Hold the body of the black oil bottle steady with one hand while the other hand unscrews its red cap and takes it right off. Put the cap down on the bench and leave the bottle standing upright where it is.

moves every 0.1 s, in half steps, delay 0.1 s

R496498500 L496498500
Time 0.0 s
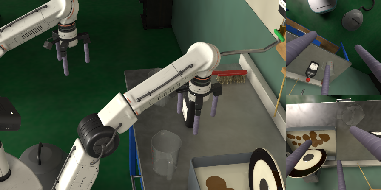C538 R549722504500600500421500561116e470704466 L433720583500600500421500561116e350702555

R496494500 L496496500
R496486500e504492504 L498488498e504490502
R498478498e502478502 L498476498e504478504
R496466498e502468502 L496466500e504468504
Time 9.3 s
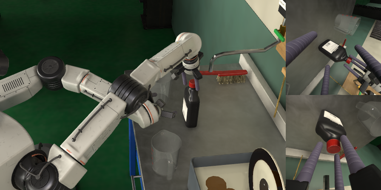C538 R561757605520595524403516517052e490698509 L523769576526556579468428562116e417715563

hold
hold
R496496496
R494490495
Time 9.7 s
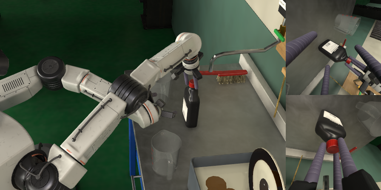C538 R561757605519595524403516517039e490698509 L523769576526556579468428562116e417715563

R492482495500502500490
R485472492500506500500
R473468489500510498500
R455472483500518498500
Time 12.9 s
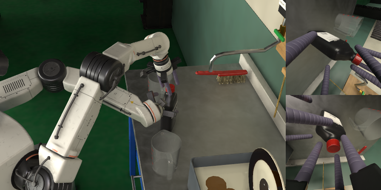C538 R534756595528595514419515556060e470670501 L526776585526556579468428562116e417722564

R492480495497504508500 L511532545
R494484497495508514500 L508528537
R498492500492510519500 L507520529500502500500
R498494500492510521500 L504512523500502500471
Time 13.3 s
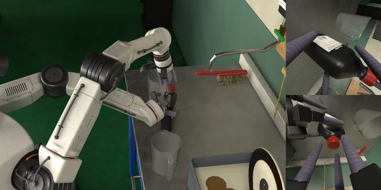C538 R533752595521597510420511559060e473674504 L529784595526556579468428562116e418727564

R498494498490512521500 L503504510
R498492498490512521500 L502498500500500498460
R496494498492510519500 L500496496
R496496498495508514500 L498496500
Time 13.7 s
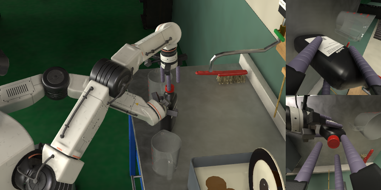C538 R534751595505600502424502565060e479685510 L531785597527556578468429562079e419728563

R496498500497504508500 L498496500
hold
R496498496 L498496500502500500495
hold
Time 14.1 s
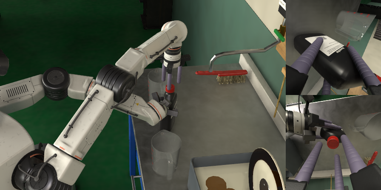C538 R534751595500600500426500567060e480689512 L531785597527556578468428562079e419728563

R496498498500500498497
R496502498
R494506497
R494510497
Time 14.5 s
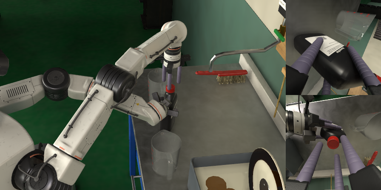C538 R534751595500600500426500567057e480689511 L531785597527556578468428562078e419728563

R496510498
R496510498
R496510498
R496508498500500500493
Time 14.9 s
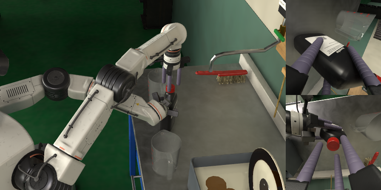C538 R534754595500600500426500567057e480689511 L531785597527556578468428562078e419728563

R496508498
R494510497
R494510497
R496506498
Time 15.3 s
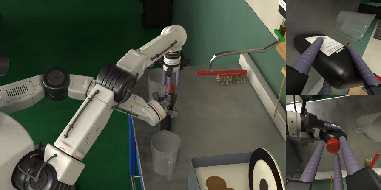C538 R534757595500600500426500567050e480689511 L531785597527556578468428562078e419728563

hold
R496500498
R496498498500500500482
hold
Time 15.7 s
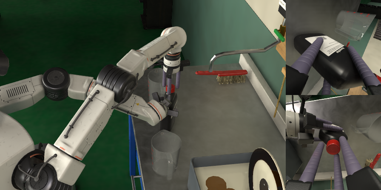C538 R534757595500600500426500567050e480689511 L531785597527556578468428562078e419728563

hold
hold
hold
R494498497
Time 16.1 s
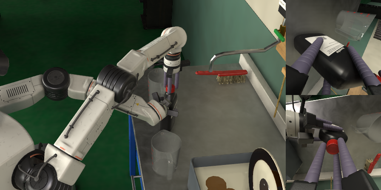C538 R534757595500600500426500567038e480689511 L531785597527556578468428562078e419728563

R494498497500496500492
R494498497500486500500
R496498498500472500500
R496498498500456500500
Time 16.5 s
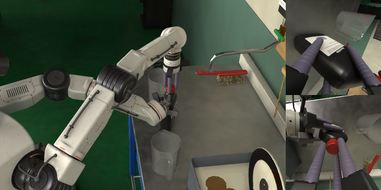C538 R534757595500600500423500563038e481689511 L531785597525556579467428561078e420728561

R496498498500440500500
R494498497500428498500
R494498495500422498500e505510507
R496498496498420500500
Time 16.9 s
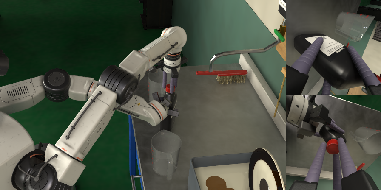C538 R534757595501600501403500523038e482689510 L531785597526556579467428562078e419728562

R494498497498420500500
R494498495498422500500
R494498495498424500500
R496498496498424500500
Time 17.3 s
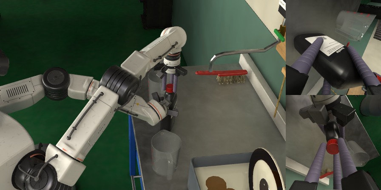C538 R534757595500600501407501464038e484689509 L531785597527556578468429562078e419728563

R496498496498422500500
R494498495498422500500
R494498495498424498500
R494498495496422498500e499516512
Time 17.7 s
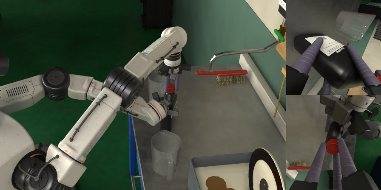C538 R534757595500600501443501418038e486690507 L531785597527556578468429562078e419728563

R496498496496422498500
R496498496498422498500
R496498496498424498500
R496498496496424498500
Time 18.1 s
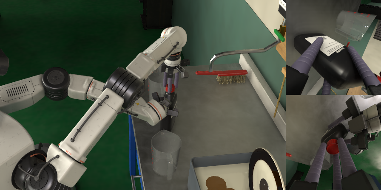C538 R534757595500600501499501400038e487690507 L531785597527556578468429562078e419728563

R496498496496422498500 L496496500
R496498496498422498500
R496498496498422498500
R496498496498422496500e497512514
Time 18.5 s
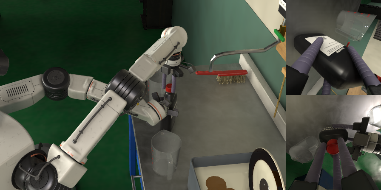C538 R534757595499600501555501416038e489692506 L531785597527556578467429562078e419728563

R496498498498424496500
R496498498498422496500
R496498498498422496500
R498498498500424496500
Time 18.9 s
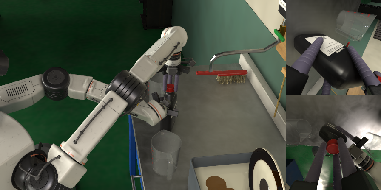C538 R534757595499600500592501462038e489692506 L531785597527556578467429562078e419728563

R498498498500424496500
R498498498500422496500
R496498498500422496500
R496498500500422496500
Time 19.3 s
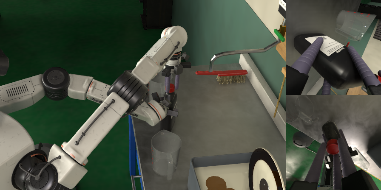C538 R534757595499600500598501520038e490693506 L531785597527556578467429562078e419728563

R496498500500422498500e497512510
R498498500500422498500
R496498500502424498500
R496498498502424498500
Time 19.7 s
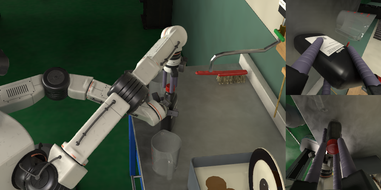C538 R534757595500600499570501571038e490694506 L531785597527556578467429562078e419728563

R496498498502422498500
R496498498500422500500
R494498499500428500500
R494496499500444500500
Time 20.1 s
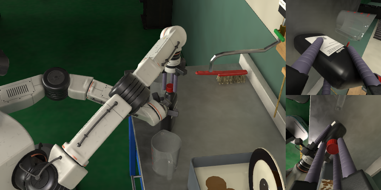C538 R534757595500600500519500598038e492694505 L531785597527556578468429562078e419728563

R494492497500462500500
R496488498500482500500 L496496500
R496486498
R496486498
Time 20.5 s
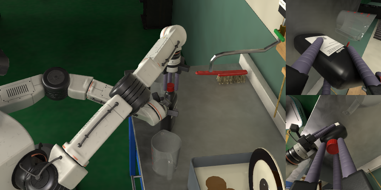C538 R534755595500600500495500600038e491694505 L531785597527556578468429562078e419728563

R494486497
R494486497
R496488498
R496488498
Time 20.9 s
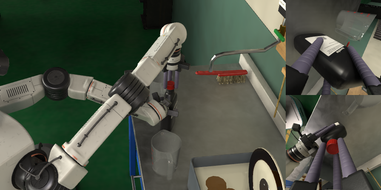C538 R534753595500600500495500600038e491694506 L531785597527556578468429562078e419728563

R496486498
R494486497
R494488497
R496490496
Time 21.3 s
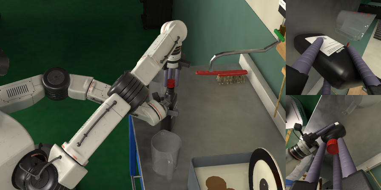C538 R534750595500600500495500600038e490693506 L531785597527556578468429562078e419728563

hold
hold
R494500497
L494496499500500500538
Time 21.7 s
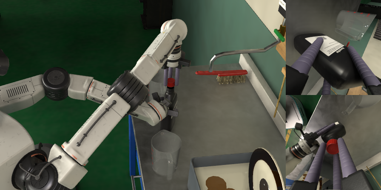C538 R534749595500600500495500600038e490693506 L531785597527556578468429562078e419728563

hold
R496496496
R504488484500504500500e498500502
R515480467500508500500e505488488 L494496499e502514498
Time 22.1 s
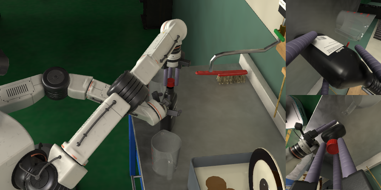C538 R534749594500600500497500600038e490692505 L531785597527556578468429562116e419727563

R528472447500512500500e518480466 L491492491
R537468430500516500500e525476450 L486484480
R545468416500520500500e528474443 L480470464
R547470412500520500500e526478442 L475458449
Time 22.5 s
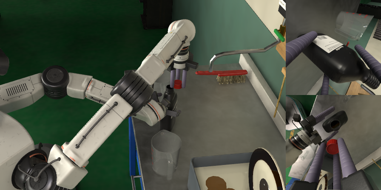C538 R543743580500600500508500600038e495684492 L529782593527556578468428562116e417725565

R547476418500520500500 L472454437
R542486424498520500500 L473450433
R532516443498520500500 L468448440e499466494
R520552464500520500500 L461448450e490464503
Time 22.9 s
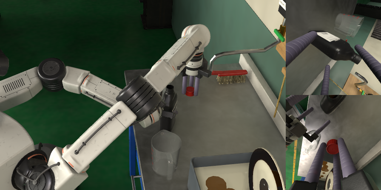C538 R553741564500600500524500597038e500681480 L523771579527556578468428562116e416716565

R508580481498520500500 L446450476e476460522
R503594490500520500500 L431450503e460456540
R501600494500520498500 L421452524e449456549
R499602494500520498500 L417450528e442456550
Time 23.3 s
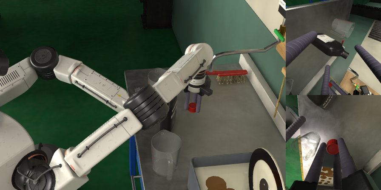C538 R555762561500600499538501592038e506686476 L510761578528556578468429562116e407706573

R501600492502520500500 L415450527e439456546
R501600492502520500500 L415450529e435460544
R501600492502520500500 L416452530e434464539
R501598494500518498500 L416452530e430464535
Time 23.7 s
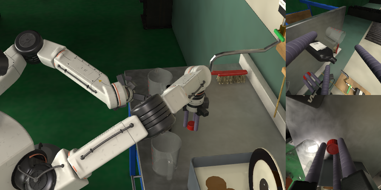C538 R556785559500600500552500585038e511694475 L492750584528556578468429562116e391695584

R500592496500516498500 L415450529e426466533
R498584496500512498500 L415450529e424472532
R498566496502508500500 L416450530e425476528
R498548498 L419454528e423480524
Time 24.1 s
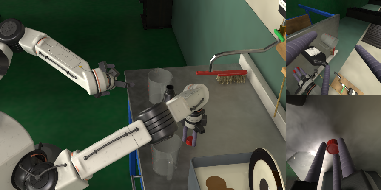C538 R556804558500600500560500580038e514702477 L474740590528556578468429562116e373688591

R498530498 L431460523e436486519
R498516500500500498522 L448470519e452492513
R498506500 L469482511e475498507
hold
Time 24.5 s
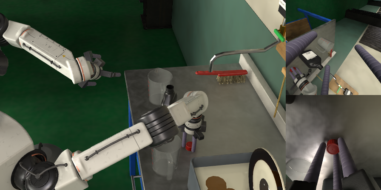C538 R556809558500600500561500580061e514705478 L463733594527556578468429562116e362685594

hold
hold
hold
hold
hold
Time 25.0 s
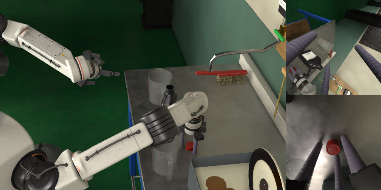C538 R556809558500600500561500580060e515705478 L463733594527556578468428562116e362685594

hold
R498496500
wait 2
R498482500
R498466500
R496446500
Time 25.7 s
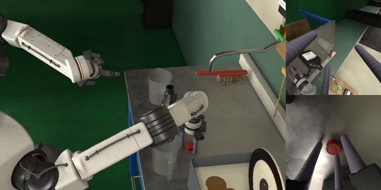C538 R557807559500600500561500579060e514703477 L463733595527556578468428562116e362685594

R494432501500502498500
R493416505502506496500
R491408509503510494500e480456498
R489400513505514492500e476452500
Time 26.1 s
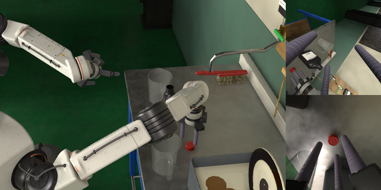C538 R556791559502600502563497578060e511694474 L463733594527556578468428562116e362685594

R486396517505516490500e474454499
R486398517505516490500e472456501
R482400520505516490503
R473408531507518491500
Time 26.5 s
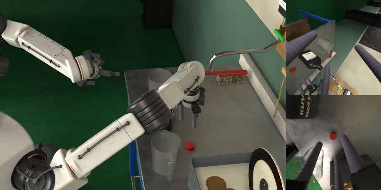C538 R554769563510599505571490569060e505683473 L463733594527556578468428562116e362685594

R461416542507516491500
R455424550507516491500
R450428557507516491500
R448432559509516493500
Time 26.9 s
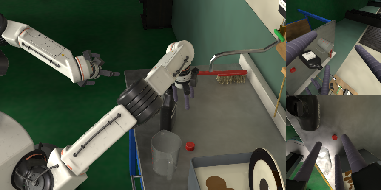C538 R546751573518598509579481559063e497675477 L463733594527556578468428562116e362685594

R448444559509516493500
R451468561509514491500e460492552
R455492562509514493500e464500555
R465508551507512495500e477510546
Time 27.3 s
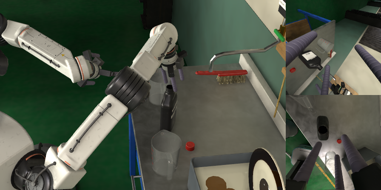C538 R535742587525596512584472548063e488672486 L463733594527556578468428562116e362685594

R476514536504508496500
R488510517
R496500504502500498500
hold
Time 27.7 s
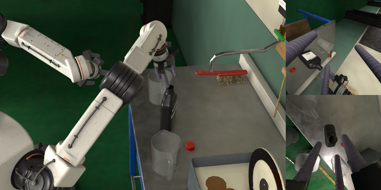C538 R531744594527595513585470542063e487674490 L463733595527556578468429562116e362685594

hold
hold
hold
R500500498
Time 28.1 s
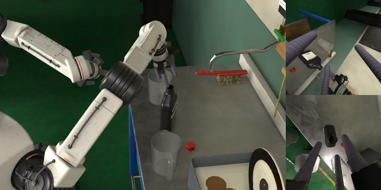C538 R531744594528595514585469542063e487673490 L463733595527556578468429562116e362685594

hold
hold
hold
R500512500
R506528503500500500496
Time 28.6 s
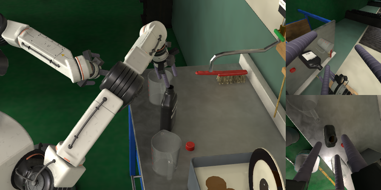C538 R531745594528595514585469542063e487674490 L463733595527556578468429562116e362685594

R510542505
R512550505500500500495
R510544503
R506532501
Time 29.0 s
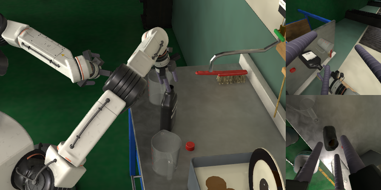C538 R534755595527595513585469543058e490679493 L463733595527556578468429562116e362685594

R502514500
hold
hold
R498498498500500500469
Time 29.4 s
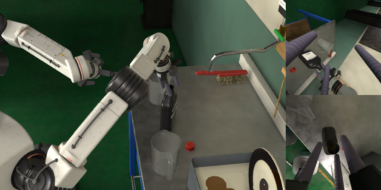C538 R534758596528595514585469543058e491679493 L463733595527556578468429562116e362685594

hold
hold
hold
hold
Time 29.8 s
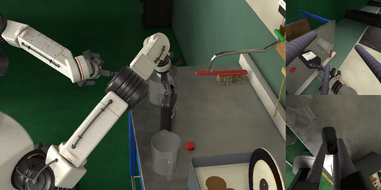C538 R535758596528595513585469543034e491680493 L463733595527556578468429562116e362685594

hold
R498496498
R498492498502500500490
R498484498
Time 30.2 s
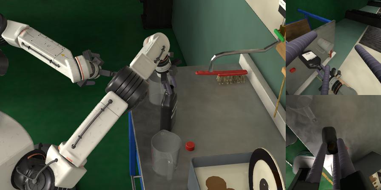C538 R535758596527595513585470543034e491680493 L463733595527556578468429562116e362685594

R504476500500498498500
R512468503500494498500
R527474511502486498500
R543478514502476500500
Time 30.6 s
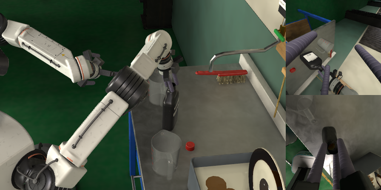C538 R538754597527595515583469547034e491681493 L463733595527556578468429562116e362685594

R554486518502472500500
R560490520502470498500
R556494520502470496500
R550492517500472498500
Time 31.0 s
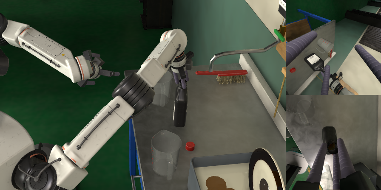C538 R552754601522595521570469565033e496690498 L463733595527556578468429562116e362685594

R543494514500476498500
R535498514502480498500
R523506506502488498500
R508512501500494498500
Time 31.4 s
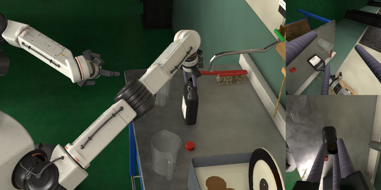C538 R560755605519595524560469574033e496701505 L463733595527556578468429562116e362685594

R498510498
R494504495
R495498493
hold
